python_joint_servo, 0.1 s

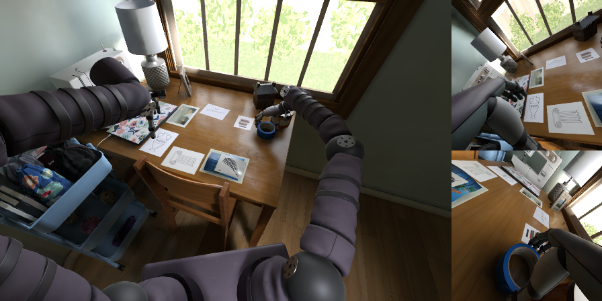R joints 38 66 58 54 -43 58 -53, 758 -345 35, 1 0 -100, 61 79 1, 95, tips 15 -10 141, 21 100 141, 4 100 141, -13 96 136, -27 98 120. L joints -16 6 3 115 -50 37 48, 586 168 291, 0 0 -100, -100 0 0, 114, tips 15 24 137, 21 -109 141, 4 -109 141, -13 -110 136, -28 -111 118. Torso joints 449. Camera 50 -12 730, 64 -9 -76, -14 -99 0
right.servo_j([0.658, 1.156, 1.010, 0.945, -0.743, 1.012, -0.932])
right.gripper.move(0.095)
right.move_thumb(0.015, -0.010, 0.141)
right.move_index(0.021, 0.100, 0.141)
right.move_middle(0.004, 0.100, 0.141)
right.move_ring(-0.013, 0.096, 0.136)
right.move_little(-0.027, 0.098, 0.120)
left.servo_j([-0.273, 0.113, 0.059, 2.014, -0.879, 0.641, 0.838])
left.gripper.move(0.114)
left.move_thumb(0.015, 0.024, 0.137)
left.move_index(0.021, -0.109, 0.141)
left.move_middle(0.004, -0.109, 0.141)
left.move_ring(-0.013, -0.110, 0.136)
left.move_little(-0.028, -0.111, 0.118)
torso.move(0.449)

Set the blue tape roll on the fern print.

right.servo_j([0.664, 1.120, 1.008, 0.982, -0.731, 1.011, -0.909])
right.gripper.move(0.080)
right.move_thumb(0.016, 0.010, 0.143)
right.move_index(0.020, 0.085, 0.141)
right.move_middle(0.004, 0.091, 0.141)
right.move_little(-0.027, 0.099, 0.121)
